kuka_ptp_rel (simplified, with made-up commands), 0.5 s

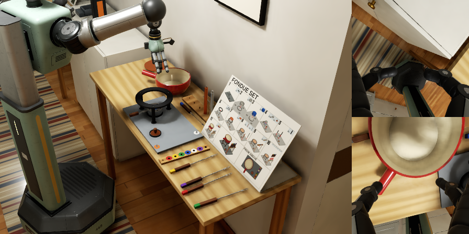R joints 119 47 -125 110 -76 13 -91, 490 -301 139, -4 -8 -100, -50 -86 9, 92, tips 0 -58 145, 23 100 131, 0 52 146, -23 103 129. L joints 128 81 -118 108 -78 14 -138, 493 426 204, 23 -23 -94, 21 -94 28, 40, tips 0 30 129, 23 -97 134, 0 -28 131, -23 -99 132. Torso joints 723. Base. Camera -823 -1572 1135, 61 53 -59, 65 -76 -1

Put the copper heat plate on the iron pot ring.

R: PTP_REL {A1 -2.90, A2 -11.17, A3 -1.78, A4 -11.08, A5 -0.22, A6 4.19, A7 22.26}
R: GRIP(58.0)
R: SET_thumb({thumb_x 0.0, thumb_y 11.5, thumb_z 0.0})
R: SET_middle({middle_x 0.0, middle_y -17.5, middle_z -0.2})
L: PTP_REL {A1 0.09, A2 0.02, A3 0.06, A4 0.03, A5 -0.13, A6 0.04, A7 0.02}
L: GRIP(40.4)
